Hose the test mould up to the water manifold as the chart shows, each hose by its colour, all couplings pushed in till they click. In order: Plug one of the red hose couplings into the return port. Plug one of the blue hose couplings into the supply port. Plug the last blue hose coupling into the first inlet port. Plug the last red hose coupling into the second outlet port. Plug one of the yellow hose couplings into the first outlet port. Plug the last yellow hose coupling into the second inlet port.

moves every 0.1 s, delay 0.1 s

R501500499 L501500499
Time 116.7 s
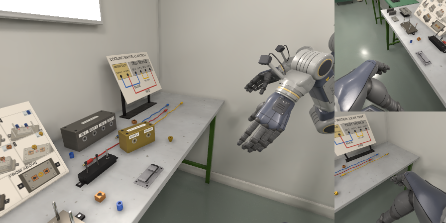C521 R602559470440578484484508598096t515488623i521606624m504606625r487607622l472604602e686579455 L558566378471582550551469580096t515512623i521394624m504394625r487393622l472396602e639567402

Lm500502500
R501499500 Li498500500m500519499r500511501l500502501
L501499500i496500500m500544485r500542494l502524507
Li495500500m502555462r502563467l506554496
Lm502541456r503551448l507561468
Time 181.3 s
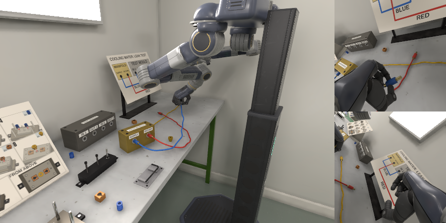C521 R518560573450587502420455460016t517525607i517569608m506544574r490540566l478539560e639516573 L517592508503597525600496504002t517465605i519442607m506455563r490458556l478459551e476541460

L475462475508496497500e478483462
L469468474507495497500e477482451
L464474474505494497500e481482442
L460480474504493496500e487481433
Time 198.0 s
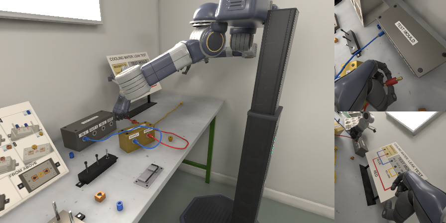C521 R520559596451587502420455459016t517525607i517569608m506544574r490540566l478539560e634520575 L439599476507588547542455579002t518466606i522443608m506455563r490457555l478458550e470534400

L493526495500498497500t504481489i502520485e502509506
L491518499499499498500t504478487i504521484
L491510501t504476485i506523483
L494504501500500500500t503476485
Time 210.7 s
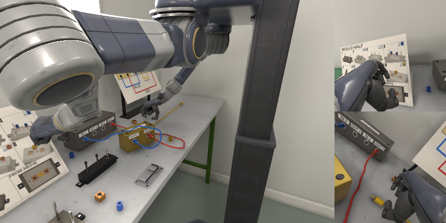C521 R472607492488599497408490538016t517525607i517569608m506544574r490540566l478539560e547517534 L404577384473587540596528504016t518475606i517432607m506456574r490460566l479461560e467505299

R501511499496506495500e488502499 L503499497499508503500
Re495501499 L502499499
R501500500
hold
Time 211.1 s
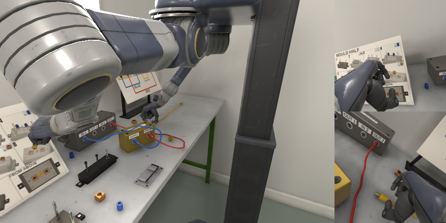C521 R472612491495599490411500546016t517525607i517569608m506544574r490540566l478539560e542518533 L406577383474587542594533491016t518475606i517432607m506456574r490460566l479461560e472505296

hold
hold
L501500500
R501500501
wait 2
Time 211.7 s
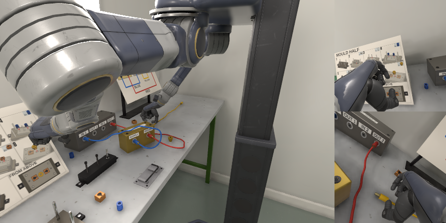C521 R472612491495599491411500546016t517525607i517569608m506544574r490540566l478539560e542518533 L406577383474587542594532492016t518475606i517432607m506456574r490460566l479461560e472505296

hold
R501510499500499500500t500505500i500495500
R502520499500498500500e507520496
R502522500500498500500i500495500e512525494
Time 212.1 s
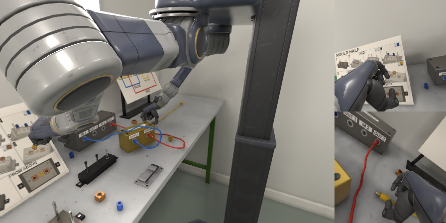C521 R472615491495599491411500545012t517528607i517566608m506544574r490540566l478539560e542519533 L406577383474587542594532492016t518475606i517432607m506456574r490460566l479461560e472505296

R501517500i500495500e507520494
R501509500t500501500i500495500
Rt500502500i500495500
Rt500503500i500495500
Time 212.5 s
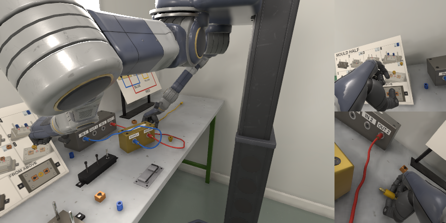C521 R472621491495599490410500544006t517531607i518560608m506543574r490540566l478539560e545527531 L406577383474587542594532492016t518475606i517432607m506456574r490460566l479461560e472505296

Rt500499499i500499499
Rt501509495i502491494m500500498r500500499l500500499
Rt503519489i504483488m500500497r500500497l501500497
Rt504526485i505478484m500500497
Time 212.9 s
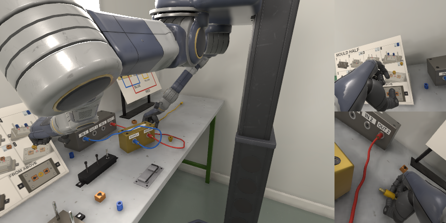C521 R473621491496599491410500544003t517532605i519558607m506543573r490540565l478539559e546527531 L406577383474587542594532492016t518475606i517432607m506456574r490460566l479461560e472505296

Rt503523486m500500497r500500497l501501497
Rt503524486i505477485m500500497r500500497l501500498
Rm500500497l500500498
Ri505477484m500500497r500500497l500500498
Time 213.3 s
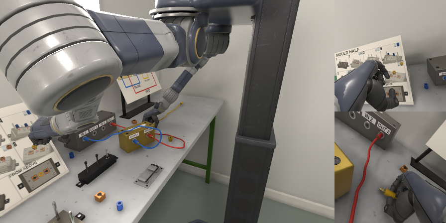C521 R473621491496599491410500544001t517535605i519558607m507544569r490540561l479540556e546527531 L406577383474587542594532492016t518475606i517432607m506456574r490460566l479461560e472505296

R501498500
R500488500t504524484m500500497r500501497l500501498
R500477499501501501500
R498468496503503504500m500500497r500501498l500501498
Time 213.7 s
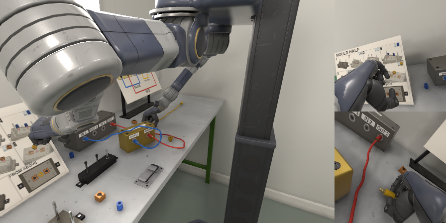C521 R472618491495599491410500544001t517535606i519558607m507544566r490541558l479540553e546526531 L406577383474587542594532492016t518475606i517432607m506456574r490460566l479461560e472505296

R495462493504505508500e504497501
R493458491506507511500e502504499
R490458489507509512500m500501499r500501499l500501499e498515495 L501499500
R486463486504512512500e490525491
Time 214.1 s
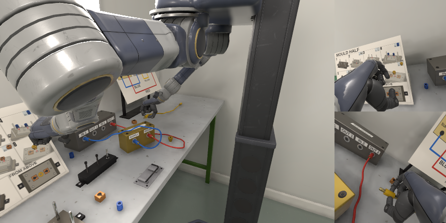C521 R469601488482598499415485551001t517535606i519558607m507544564r490541557l478541552e548524532 L406577383474587542594532492016t518475606i517432607m506456574r490460566l479461560e472505296

R483469484501513511500
R482477483497514509500i506476482r499501499
R481485482494515507500
R480491482492516505500
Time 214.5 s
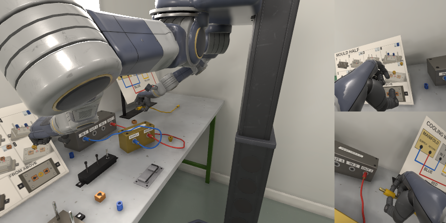C521 R461588482468595503431474567002t517535606i518558607m507545563r490542556l478542551e542537527 L406577383474587542594532492016t518475606i517432607m506456574r490460566l479461560e472505296

R480495482491515504500e475530475
R481498483490514503500e476525475
R481499484489514502500e477523474
R481500484489514501500
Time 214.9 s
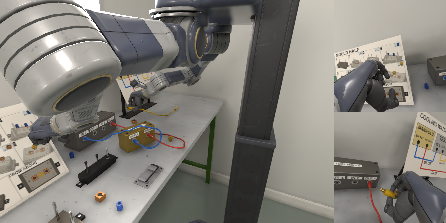C521 R451587474464593498450482585002t517535606i518558607m507545563r490543556l478542551e531550516 L406577383474587542594532492016t518475606i517432607m506456574r490460566l479461560e472505296

R481501484489514500500
R482503484488513499500
R482504484488513499500
R482504485489513499500
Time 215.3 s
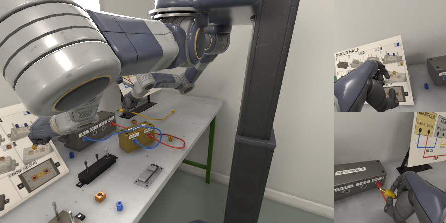C521 R442588466463592489469499595002t517535606i518558607m507545563r490543556l478542551e521558504 L406577383474587542594532492016t518475606i517432607m506456574r490460566l479461560e472505296

R483505485489513498500e478500480
R483506485488513498500e478498482
R483507486488513498500
R484508486488513497500
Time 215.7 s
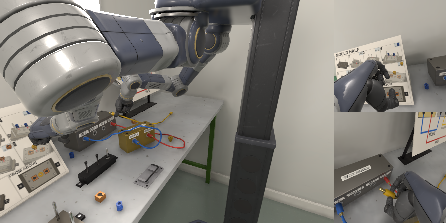C521 R435590460463591481486514598002t517535606i518558607m507545563r490543556l478542551e512559495 L406577383474587542594532492016t518475606i517432607m506456574r490460566l479461560e472505296

R485510486489513496500
R486513487489513495500
R486515488489513494500
R488518488489512493500
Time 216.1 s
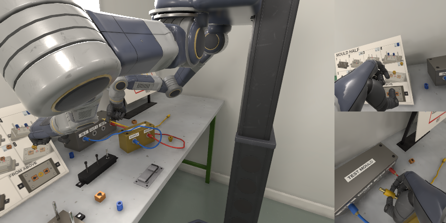C521 R426596453465589472511533594002t517535606i518558607m507545563r490543556l478542551e504558487 L406577383474587542594532492016t518475606i517432607m506456574r490460566l479461560e472505296

R489521489490512493500
R490521491491511493500
R492520492492510493500
R495517494494507495500
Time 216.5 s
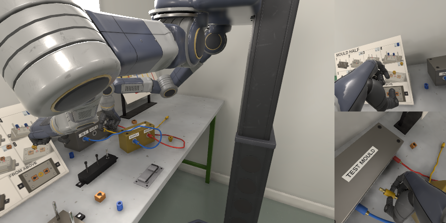C521 R421605447469588465531544584002t517535606i518558607m507545563r490543556l478542551e497556479 L406577383474587542594532492016t518475606i517432607m506456574r490460566l479461560e472505296

R498513496496504497500
R500507499
hold
hold
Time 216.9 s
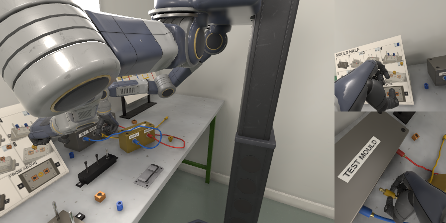C521 R420611446471588462538547580002t517535606i518558607m507545563r490543556l478542551e495555475 L406577383474587542594532492016t518475606i517432607m506456574r490460566l479461560e472505296

hold
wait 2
R497500503500504500500
R494500505499506500500e493492499
R493499505499504500500
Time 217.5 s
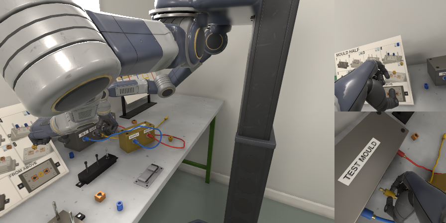C521 R419611447470588463541547579002t517535606i518558607m507545563r490543556l478542551e494555475 L406577383474587542594532492016t518475606i517432607m506456574r490460566l479461560e472505296

R493499505
R493499504
R495499503
R497499502500500501500
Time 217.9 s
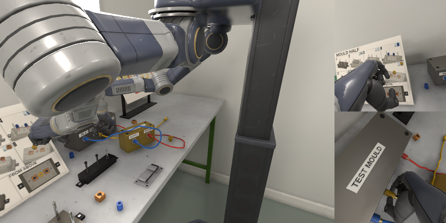C521 R415611448469588463542547577002t517535606i518558607m507545563r490543556l478542551e492552475 L406577383474587542594532492016t518475606i517432607m506456574r490460566l479461560e472505296

R498498502
hold
hold
R494498503
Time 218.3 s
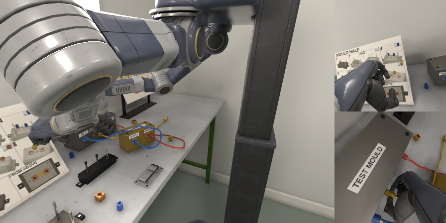C521 R415611448469588463542547577002t517535606i518558607m507545563r490543556l478542551e491551474 L406577383474587542594532492016t518475606i517432607m506456574r490460566l479461560e472505296

R490497505
R489497506
R488497505
R487496505
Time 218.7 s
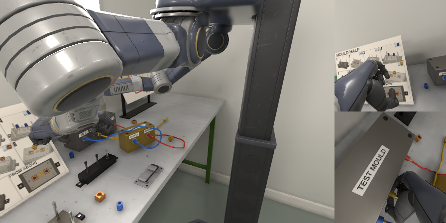C521 R413611449469588463543547577001t516535605i518558607m507545563r490543556l478542551e490550473 L406577383474587542594533492016t518475606i517432607m506456574r490460566l479461560e472505296

R487496506
hold
R491496504
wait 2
R497498502
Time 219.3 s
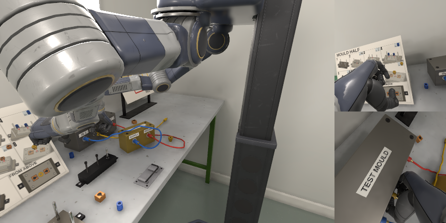C521 R412611450469588464543547577001t514536605i518559608m507545563r490543556l478542551e488548472 L406577383474587542594533492016t518475606i517432607m506456574r490460566l479461560e472505296

R502499500
R504499499
R505499499
R503499499
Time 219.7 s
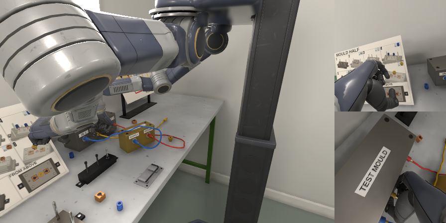C521 R412611450468587464542548577001t516535605i518559608m507545563r490543556l478542551e490550473 L405577383474587542594532492016t518475606i517432607m506456574r490460566l479461560e472505296

R501499500
R500499501
hold
hold
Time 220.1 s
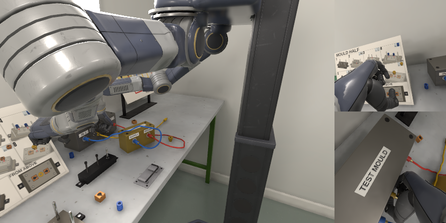C521 R412611450469588463542547577001t516535605i518558608m507545563r490543556l478542551e490550473 L406577383474587542594532492016t518475606i517432607m506456574r490460566l479461560e472505296

hold
Rt502513493i503486492
R501499500t501500500i500499500
Rt500499500i500501500
Rt501497500i500502500
Rt500496501i500502499
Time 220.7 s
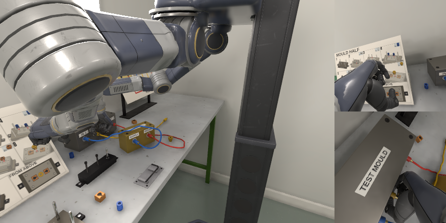C521 R412611450468588463542547577003t515535606i518560608m507545563r490543556l478542551e490550473 L406577383474587542594532492016t518475606i517432607m506456574r490460566l479461560e472505296

Rt500492500i499507499m500499503r500499502l500499501
Rt501492501i499508499m500500506r501497503l501498505
Rt501495500i499506500m500500506r500498506l500499503
R502499501t501499500i500502500m500500506r500499504l501499506
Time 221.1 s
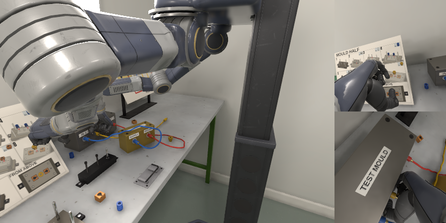C521 R412611450468588463542547577014t516526606i517567607m507544566r490541558l478541552e490550473 L406577383474587542594532492016t518475606i517432607m506456574r490460566l479461560e472505296

Rm500499505r500500503l501499504
R503493502i500499500m500499504r500500502
R506483504r500500502l500500502
R510472505501500501500r500500502
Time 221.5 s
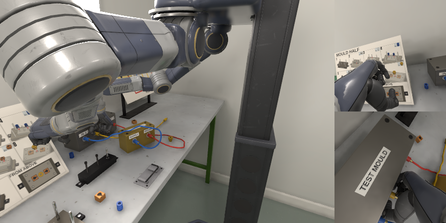C521 R412610450468588463542547577016t517525606i517569607m507543572r490540562l479540558e490550474 L406577383474587542594532492016t518475606i517432607m506456574r490460566l479461560e472505296

R512463504503499502500r500500502l500500501e503499514
R511461501506496504500r500500502e501497513
R508464498509494508500e501498508
R505470494512493510500e500498503
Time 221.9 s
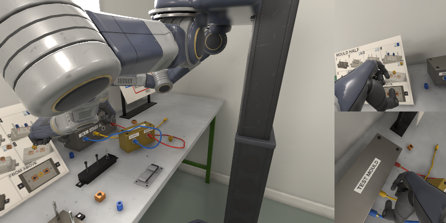C521 R416597451467588466539546580015t517525606i517568607m507543574r490540565l478540559e492550479 L406577383474587542594532492016t518475606i517432607m506456574r490460566l479461560e472505296

R503475493514492510500e498496501
R502478492514492510500e496496500
R502480492513493509500
R501485494510495507500
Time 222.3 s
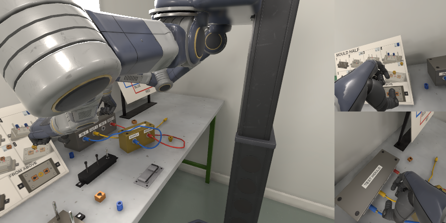C521 R417584449457588478524534591015t517525606i517568607m507543574r490540566l478539559e492549481 L406577383474587542594532492016t518475606i517432607m506456574r490460566l479461560e472505296

R501492498
hold
hold
hold
hold
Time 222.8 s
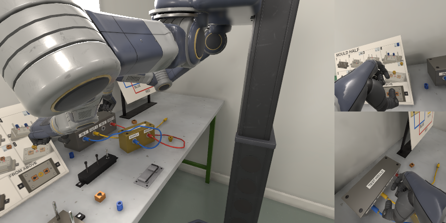C521 R417579447451586486516525596015t517525606i517568607m507543574r490540566l478539559e491548480 L406577383474587542594532492016t518475606i517432607m506456574r490460566l479461560e472505296

B499497500
B497489499
B494477498
B491465497
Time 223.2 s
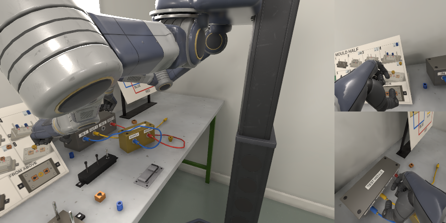C521 R418580449452586486516525596015t517525606i517568607m507543574r490540566l478539559e492548482 L407577385474587543594532492016t518475606i517432607m506456574r490460566l479461560e473505298

B488455496
B486448495
B485443495
B485440495
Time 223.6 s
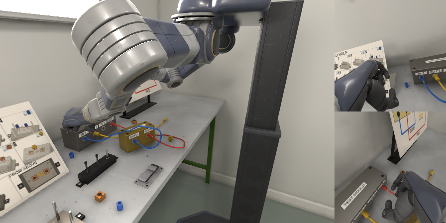C521 R433579469451586486518525595015t517525606i517568607m507543574r490540566l478539559e506549498 L422577405475587543594532490016t518475606i517432607m506456574r490460566l479461560e484505314

B484440495
B485442495
B486446495
B488453495
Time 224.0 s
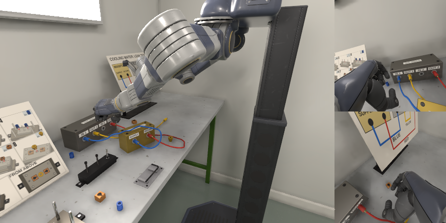C521 R451579491451586487519525595015t517525606i517568607m507543574r490540566l478539559e524548519 L438577427475587543594533489016t518475606i517432607m506456574r490460566l479461560e500505336

B490463496
B493474498
B496486499
hold
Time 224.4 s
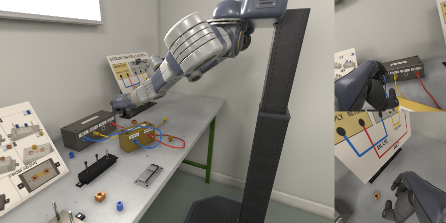C521 R462579505451586487520526595015t517525606i517568607m507543574r490540566l478539559e536548533 L449577441475587543594533488016t518475606i517432607m506456574r490460566l479461560e510505350

hold
hold
hold
hold
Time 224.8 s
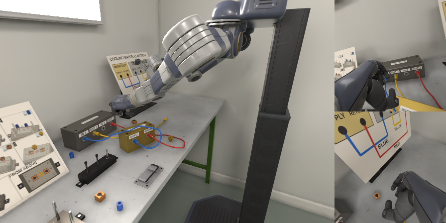C521 R461579504451586488520525595015t517525606i517568607m507543574r490540566l478539559e537548534 L448577440476587543594532488016t518475606i517432607m506456574r490460566l479461560e511505351

hold
hold
hold
hold
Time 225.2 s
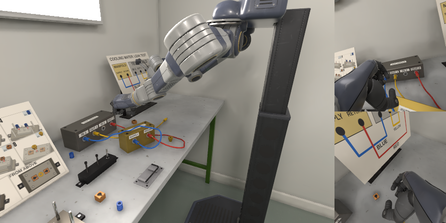C521 R462579505451586488520525595015t517525606i517568607m507543574r490540566l478539559e537548534 L448577441476587543594532488016t518475606i517432607m506456574r490460566l479461560e511505351

hold
R507490506503495501500 L507500510
R512481511506491502500 L514501520499501501500
R515476515507488502500 L518502528499502502500e482513511
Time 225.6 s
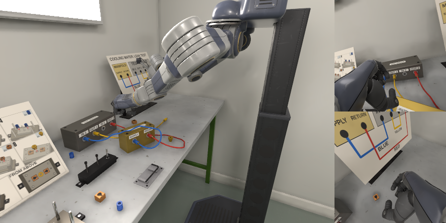C521 R463578505451586488517523596015t517525606i517568607m507543574r490540566l478539559e538548535 L449577442476587543594532488016t518475606i517432607m506456574r490460566l479461560e510506351

R516473515508486502500 L521503533499502502500
R516472515509486502500 L523504538499502501500
R516472515510486502500e508489525 L525504541499503501500e471526526
R517472516510485502500 L527504542499503502500e471528532
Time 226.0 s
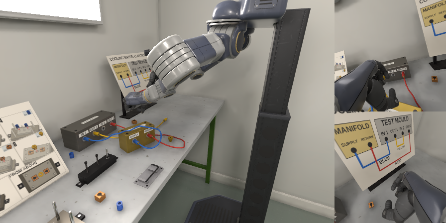C521 R470565512450586489494510599015t517525606i517568607m507543574r490540566l478539559e542547545 L459579458475587543593534484016t518475606i517432607m506456574r490460566l479461560e501514358

R517471516509485501500 L527504543498502502500e472532537
R517471516509486501500 L527504543498502502500e475533541
R517472516509486502500 L527504543499503502500e480533544
R516472515509485502500 L526505543499503502500e484532546
